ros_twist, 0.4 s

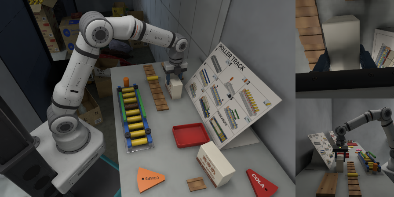R 558 -269 74, 1 0 -100, 73 -69 0, 52. Base. Camera -152 -588 683, 60 41 -69, 56 -83 -1

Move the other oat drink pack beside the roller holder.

twist: {linear: {x: 0.001, y: -0.001, z: -0.002}, angular: {x: 0.00, y: 0.01, z: 0.00}}
gripper: {position: 0.068}
cmd_vel: {linear: {x: 0.000, y: 0.000}, angular: {z: 0.000}}
